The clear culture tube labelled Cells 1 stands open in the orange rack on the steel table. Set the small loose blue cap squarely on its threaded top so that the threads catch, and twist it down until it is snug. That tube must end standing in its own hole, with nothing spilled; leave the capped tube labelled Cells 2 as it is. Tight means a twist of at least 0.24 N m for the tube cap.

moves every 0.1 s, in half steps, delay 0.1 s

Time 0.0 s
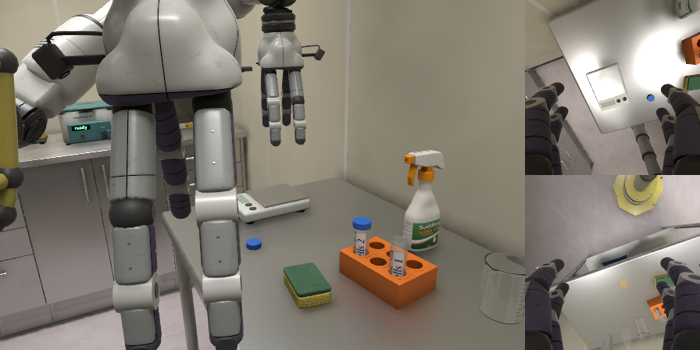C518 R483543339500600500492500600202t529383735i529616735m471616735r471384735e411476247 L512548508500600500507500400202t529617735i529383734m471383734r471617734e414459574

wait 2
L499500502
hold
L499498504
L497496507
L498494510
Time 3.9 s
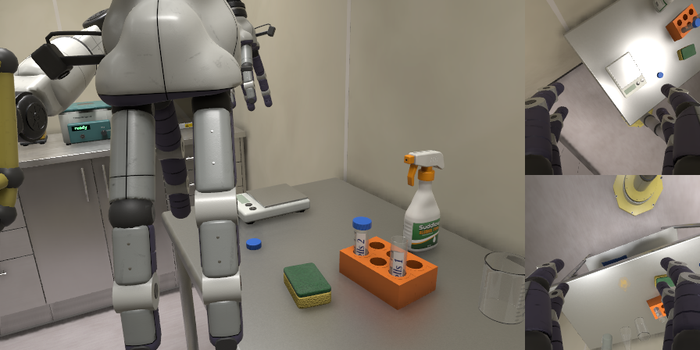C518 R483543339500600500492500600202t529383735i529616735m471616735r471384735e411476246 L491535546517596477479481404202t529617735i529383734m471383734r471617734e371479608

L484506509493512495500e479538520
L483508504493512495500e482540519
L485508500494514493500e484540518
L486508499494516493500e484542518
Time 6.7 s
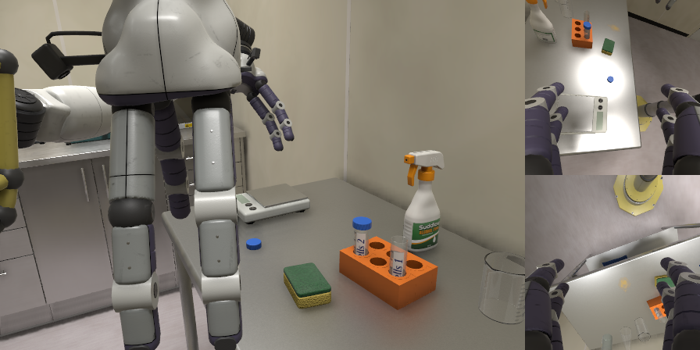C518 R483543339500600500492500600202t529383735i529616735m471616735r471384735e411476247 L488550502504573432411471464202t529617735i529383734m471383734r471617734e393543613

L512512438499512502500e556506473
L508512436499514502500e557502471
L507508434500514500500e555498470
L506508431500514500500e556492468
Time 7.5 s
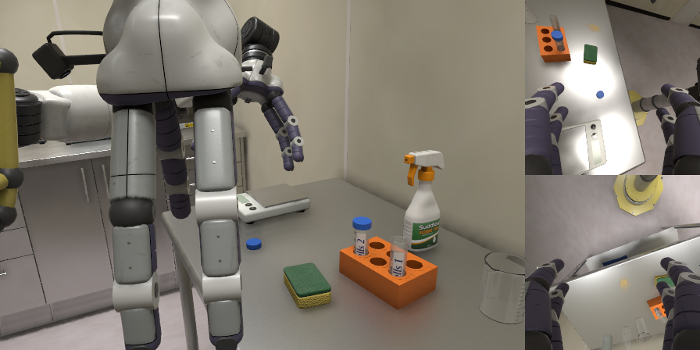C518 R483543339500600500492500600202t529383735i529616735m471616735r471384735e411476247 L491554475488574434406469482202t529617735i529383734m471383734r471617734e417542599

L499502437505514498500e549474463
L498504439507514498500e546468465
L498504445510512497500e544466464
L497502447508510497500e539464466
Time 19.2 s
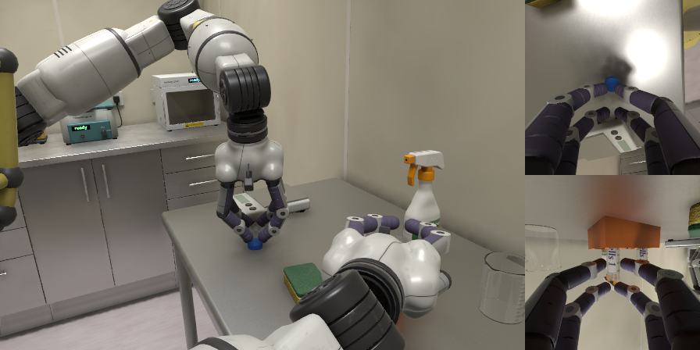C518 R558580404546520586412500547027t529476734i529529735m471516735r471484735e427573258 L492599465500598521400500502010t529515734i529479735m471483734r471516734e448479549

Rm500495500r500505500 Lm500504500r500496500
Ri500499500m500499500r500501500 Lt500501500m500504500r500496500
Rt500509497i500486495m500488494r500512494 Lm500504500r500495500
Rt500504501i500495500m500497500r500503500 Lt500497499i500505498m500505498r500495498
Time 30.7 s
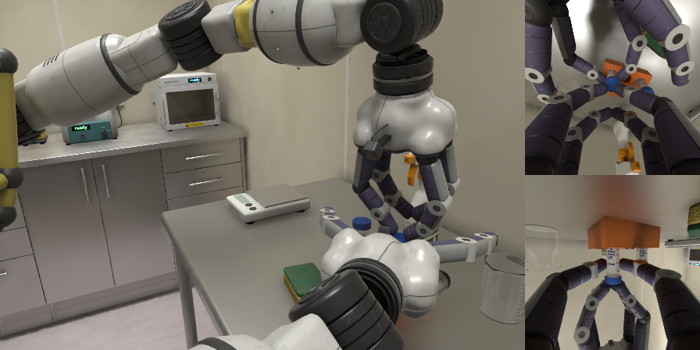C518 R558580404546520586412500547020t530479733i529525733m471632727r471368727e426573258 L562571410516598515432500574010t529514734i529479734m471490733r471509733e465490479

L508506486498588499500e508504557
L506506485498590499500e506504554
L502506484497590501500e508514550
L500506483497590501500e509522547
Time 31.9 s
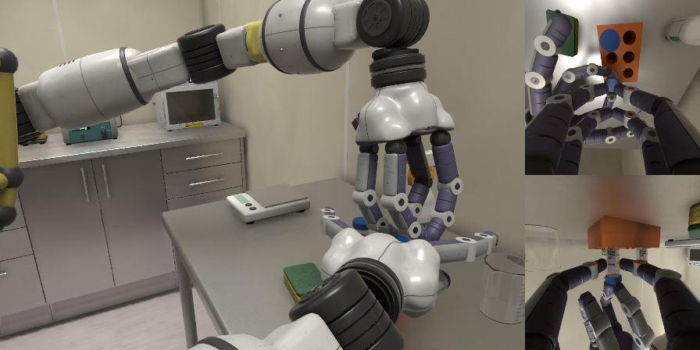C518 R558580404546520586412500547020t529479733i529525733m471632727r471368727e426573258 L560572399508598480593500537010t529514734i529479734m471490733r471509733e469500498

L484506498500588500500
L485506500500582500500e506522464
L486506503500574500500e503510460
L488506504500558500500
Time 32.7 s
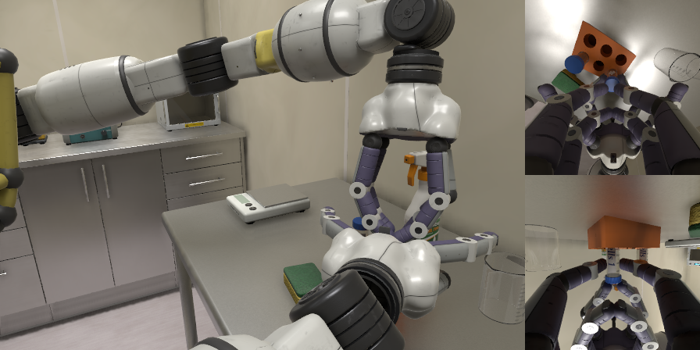C518 R558580404546520586412500547020t529479733i529524733m471632727r471368727e427573259 L554572399490598481586500450010t529514734i529479734m471490733r471509733e470507486

hold
hold
Lt500479490i500531486m500527486r500473486
L502504501499494502500t500491495i500518492m500511493r500489493
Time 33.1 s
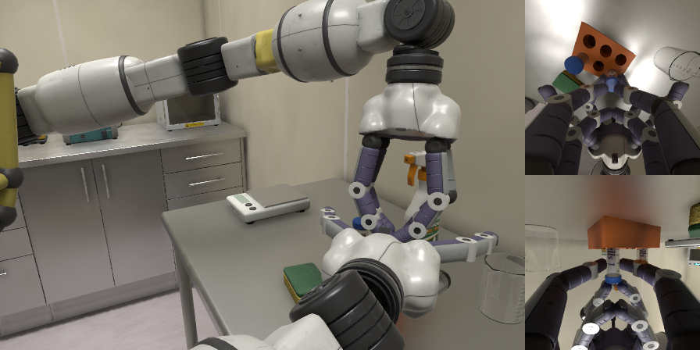C518 R558580404546520586412500547020t530479733i529524733m471632727r471368727e427573259 L554572399490598482586499449010t529514734i529479734m471490733r471509733e470507486

L502504501499472502500t500506499i500501498m500491499r500509499
L504504500500446500500t500513501i500494501m500483502r500518502e499486545
L509502499500424500500t500513501i500492501m500484503e496472552
L515500500498416499500t501512502e496472548
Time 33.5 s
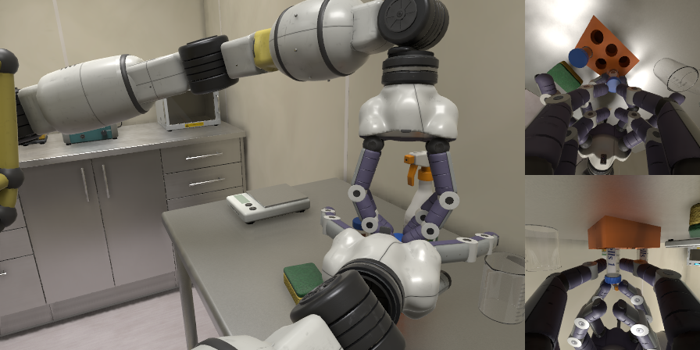C518 R558580404546520586412500547020t530479733i529524733m471632727r471368727e427573258 L555572399495598480596500472019t529522733i529477734m471479733r471521733e470506489

L517502500497410501500e495476541
L516500502497410501500t500499500e495478530
L517498505498412499500e494476521
L515498506498414499500e490468513
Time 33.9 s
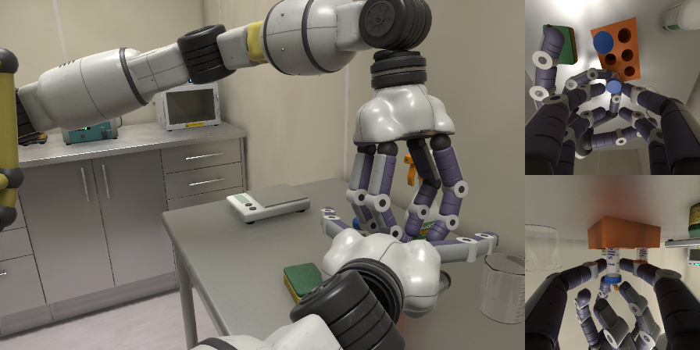C518 R558580404546520586412500547020t530479733i529524733m471632727r471368727e426573258 L559572399508598481593500536032t530529735i529472734m471473734r471527735e469500497

L514500508498412499500
L513498511500412500500t500499500
L512498513500412500500e491472479
L509500514500410500500e490470470
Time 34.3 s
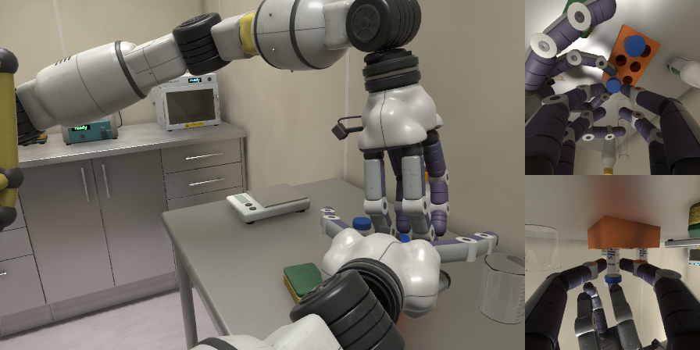C518 R558580404546520586412500547020t529479733i529524733m471632727r471368727e427573258 L563572401518598489553500585030t529528735i529472734m471473734r471527735e467494497

L507500516500406500500e491472462
L504500517500404500500e492480454
L502500518502402501500e489484446
L497500518502398501500e492492439
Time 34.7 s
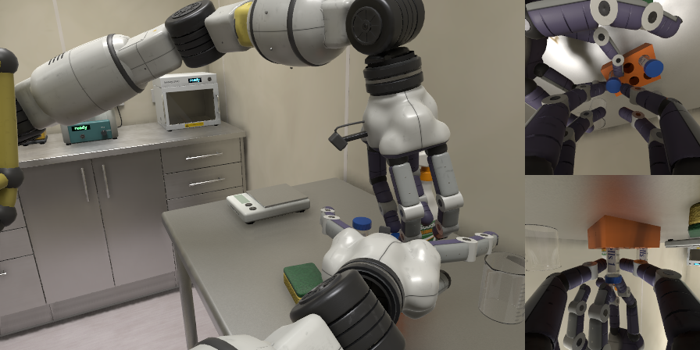C518 R558580404546520586412500547020t529479733i529524733m471632727r471368727e426573259 L564572405521598502486501599030t529528735i529472734m471473734r471527735e466489490

L493498517502402501500e494500439
L490500515503408499500i500501500e496506440
L491502512503424499500e495508447
L493502506502442501500e495510457
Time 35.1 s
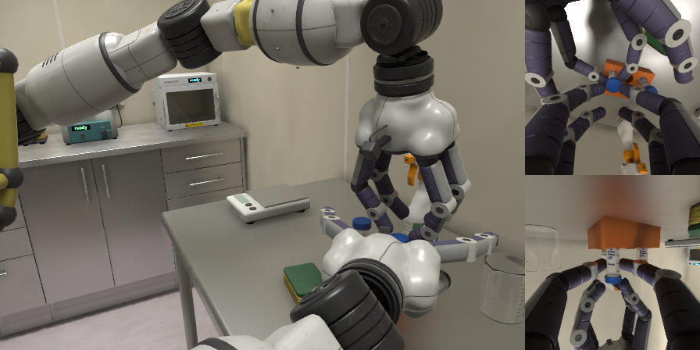C518 R558580404546520586412500547020t529479733i529524733m471632727r471368727e426573259 L562572409514598515426501567030t529528735i529472734m471473735r471527735e465488479

L496500505502466501500
hold
hold
hold
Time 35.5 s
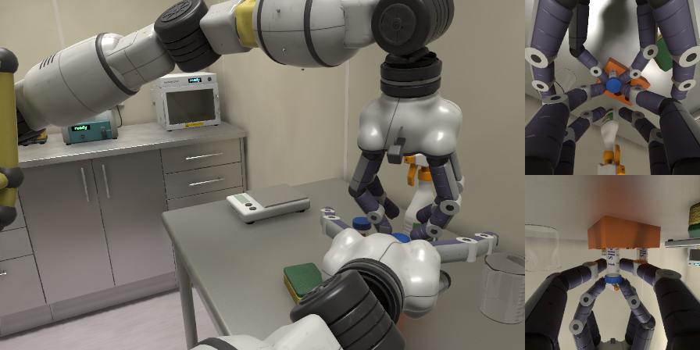C518 R558580404546520586412500547020t529479733i529524733m471632727r471368727e426573259 L561572410510598518413500549029t529528735i529473734m471473735r471527735e464490473

Lt500497500i500502500m500502500r500497500
Lt500495500i500504500m500505500r500494500
Lt500499500i500504500
Li500504501m500505500r500494500
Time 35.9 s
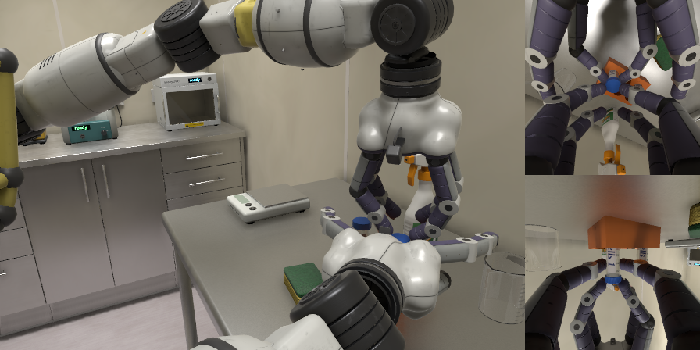C518 R558580404546520586412500547020t530479733i529524733m471632727r471368727e426573258 L561572410510598519413500550024t529525735i529475734m471476735r471523735e464490473

Li500504500m500505500r500494500
Li500505500m500505500r500494500
Li500506500m500505500r500494500
Li500500499m500505500r500494500
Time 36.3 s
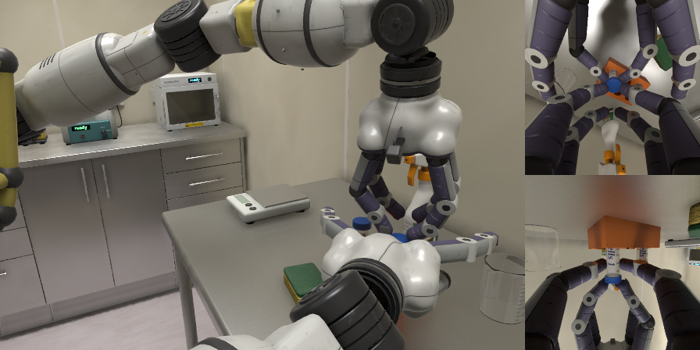C518 R558580404546520586412500547020t530479733i529524733m471632727r471368727e426573258 L561572410510598519413500550022t529527735i529479735m471482735r471516735e464490473

Lm500505500r500494500
Li500499500m500505500r500495500
Lm500505500
Lt500494498i500507498m500508497r500491496
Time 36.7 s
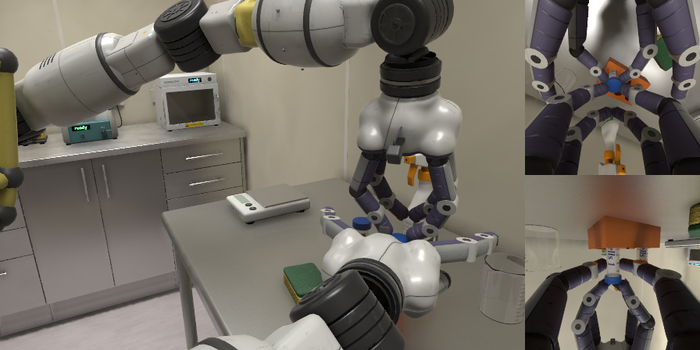C518 R558580404546520586412500547020t530479733i529524733m471632727r471368727e426573258 L561572410510598519413500550021t529526735i529479734m471487735r471511735e464490473

Lt500486495i500517493m500517492r500481491
Lt500488496r500483492
Lt500491497i500515494m500517492r500481491
Lt500489496i500518492m500521490r500478489
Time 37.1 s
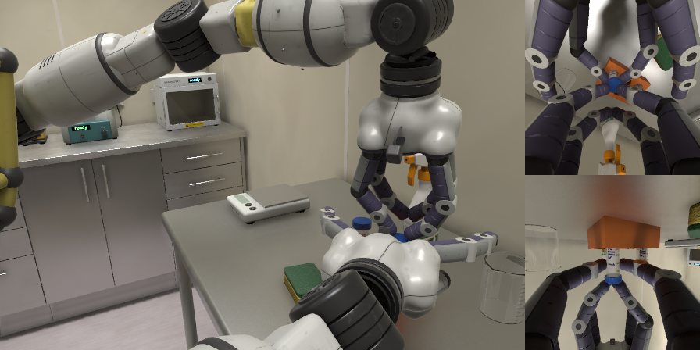C518 R558580404546520586412500547020t529479733i529524733m471632727r471368727e426573258 L561572410510598518413500550011t529520733i529483733m471489734r471509734e464490473

Lt500486494i500522490m500524488r500474487
Lt500484493i500525488m500527486r500471485
Lt500482492i500529486m500531484r500468483
Lt500480491i500531485m500533482r500466481
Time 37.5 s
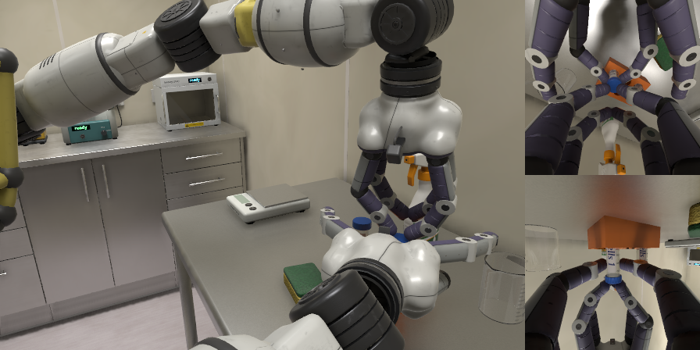C518 R558580404546520586412500547020t529479733i529525733m471632727r471368727e426573258 L561572410510598518413500550011t529520733i529483733m471489734r471508734e464490473

L501504498500512500500
L504506495500528500500
L504508495500538500500
L505508493500540500500
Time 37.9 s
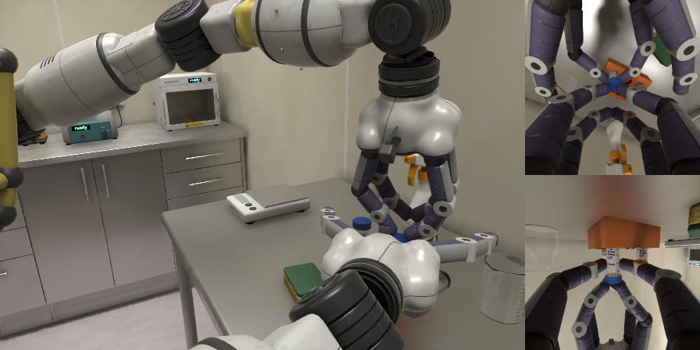C518 R558580404546520586412500547020t529479733i529525733m471632727r471368727e426573258 L562572410513598517420500560011t529520733i529483733m471489734r471508734e464490474

L505508493500540500500
L505510493500540500500
L505510493500540500500
L503510493500540500500
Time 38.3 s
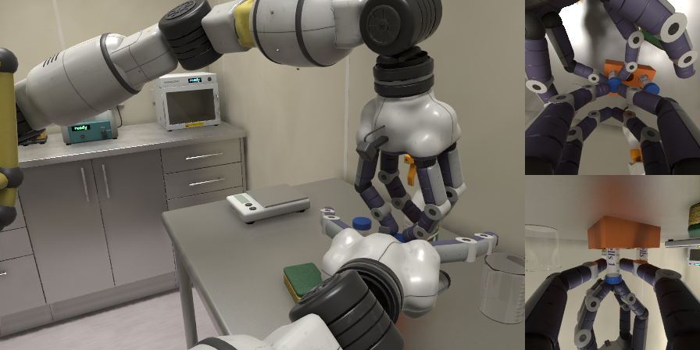C518 R558580404546520586412500547020t529479733i529525733m471632727r471368727e426573258 L563572408517598513440500580011t529520733i529483733m471489734r471508734e465489479

L503510493500540500500
L503508493501540498500
L501510492499540497500
L501510492498540499500
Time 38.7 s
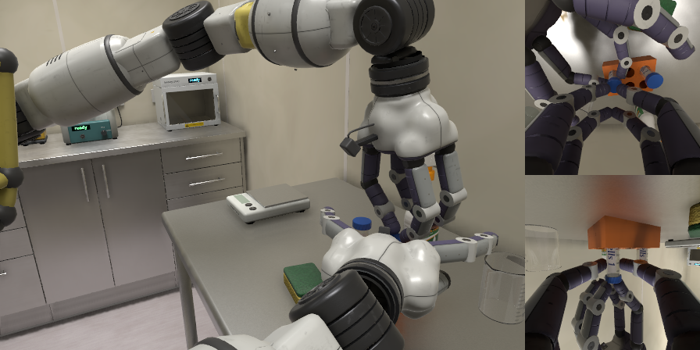C518 R558580404546520586412500547020t529479733i529524733m471632727r471368727e426573258 L564572406520598508466499594011t529520733i529483733m471489734r471508734e466490484

L500510494500538500500
L501510492500538500500
L499510491498540499500
L500512494498540499500
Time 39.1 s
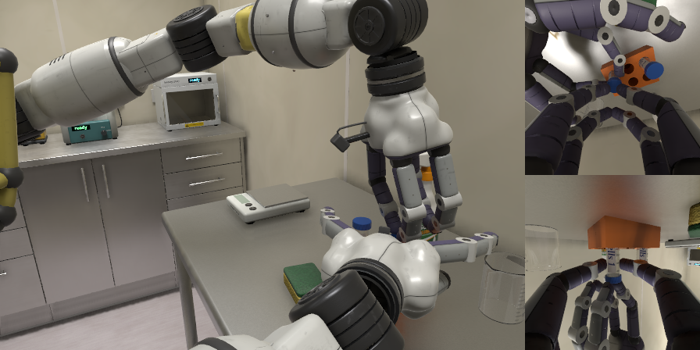C518 R558580404546520586412500547020t530479733i529524733m471632727r471368727e426573258 L564572404521598502493499600011t529520733i529483733m471489734r471508734e467491489

L498512493498540499500
L499510491498540499500
L498510493498538499500
L498510493498540499500
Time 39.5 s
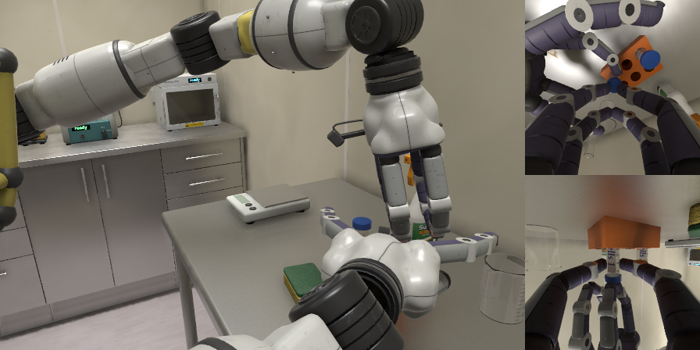C518 R558580404546520586412500547020t530479733i529524733m471632727r471368727e426573258 L564572403520598496521500598011t529520733i529483733m471489734r471508734e467494493

L497510492498540499500
L497512492500540500500
L497510492498540499500
L497510492498538499500
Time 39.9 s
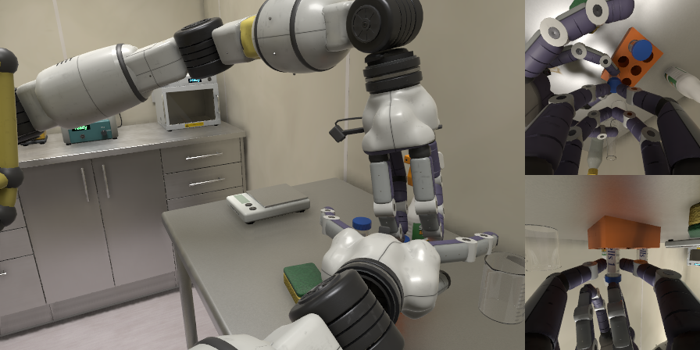C518 R558580404546520586412500547020t530479733i529524733m471632727r471368727e426573258 L563572401518598491548499588011t529520733i529483733m471489734r471508734e468497496

L496510494498538499500
L494510493498540499500
L494512493498540499500
L493510495498538499500
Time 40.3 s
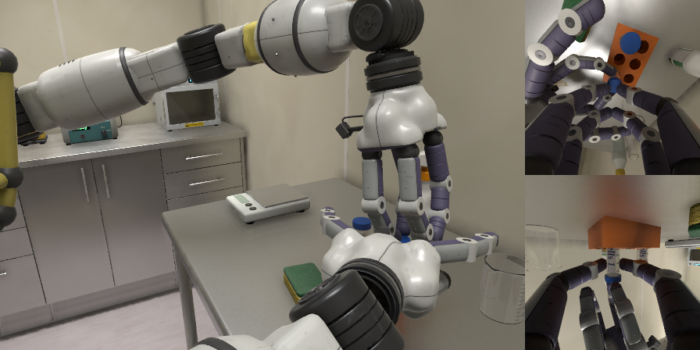C518 R558580404546520586412500547020t530479733i529524733m471632727r471368727e426573258 L561572399515598486571500571011t529520733i529483733m471489734r471508734e469500497

L493510495498538499500
L493510495498540499500
L495512496497536501500
L497512497497530501500
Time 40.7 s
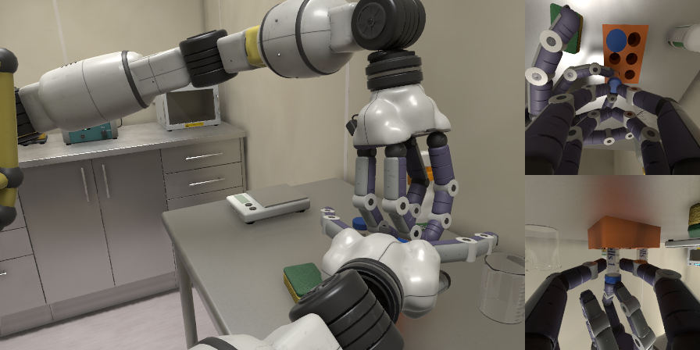C518 R558580404546520586412500547020t530479733i529524733m471632727r471368727e426573258 L560572399511598482588499548011t529520733i529484733m471489734r471508734e470503498

L497510497499526502500
L494510498498524499500
L494510498498524499500
L494512498498526499500
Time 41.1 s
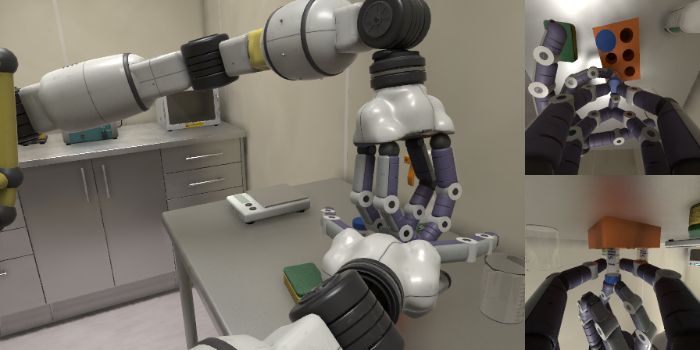C518 R558580404546520586412500548020t530479733i529525733m471632727r471368727e426573258 L559572398507598481595499531011t529520733i529483733m471489734r471508734e470505497

L497512497499526502500
L495510496499526502500
L496510499497526501500
L494510500497526501500
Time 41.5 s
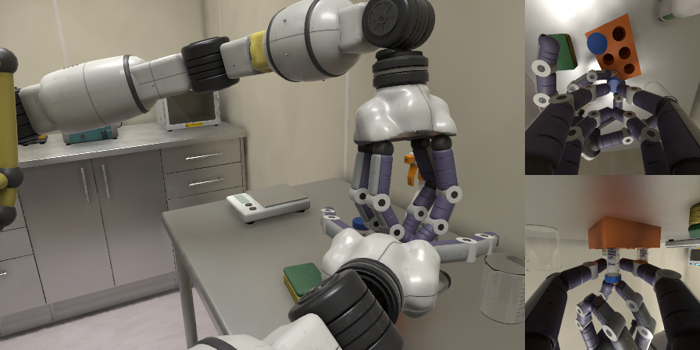C518 R558580404547520586412500548020t530479733i529525733m471632727r471368727e426573258 L558572398503598480599500514011t530520733i529483733m471489734r471508734e471506496

L494510500497526501500
L494512498498526499500
L496512499500522500500
L498510499499516502500
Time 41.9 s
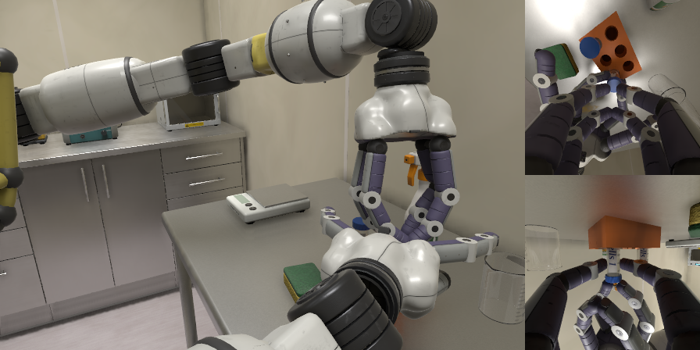C518 R558580404547520586412500548020t530480733i529526734m471632727r471368727e426572258 L556572398500598479600499497011t530520733i529483733m471489734r471508734e471508495

L499510497499512502500
L498510499497510501500
L498512499498510499500
R500500500500500500500 L502500501500498500500
